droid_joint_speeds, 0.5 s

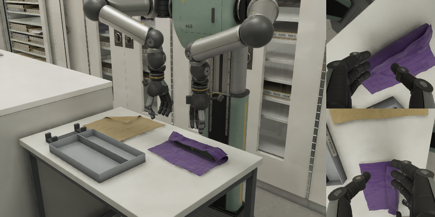R joints 94 20 -116 126 -67 -11 24, 345 -73 134, 0 1 -100, -98 19 0, 39, tips 0 -29 145, 23 28 147, 0 28 147, -23 28 146. L joints 85 25 -116 130 -71 -22 55, 309 105 102, 1 0 -100, 75 66 1, 39, tips 0 29 145, 23 -28 146, 0 -28 147, -23 -28 147. Torso joints 832. Base. Camera 1451 782 662, -75 -56 -34, -59 80 -2

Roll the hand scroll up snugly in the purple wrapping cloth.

[0.00, 0.01, 0.00, 0.00, 0.00, 0.00, 0.00, 0.69, 0.000, 0.000, 0.000, 0.000, 0.000, 0.000, 0.000, 0.000, 0.000, 0.000, 0.000, 0.000, -0.09, -0.01, -0.04, -0.07, 0.04, -0.09, -0.07, 0.69, 0.000, 0.000, 0.000, 0.000, 0.000, 0.000, 0.000, 0.000, 0.000, 0.000, 0.000, 0.000, 0.001, 0.000, 0.000, 0.000]
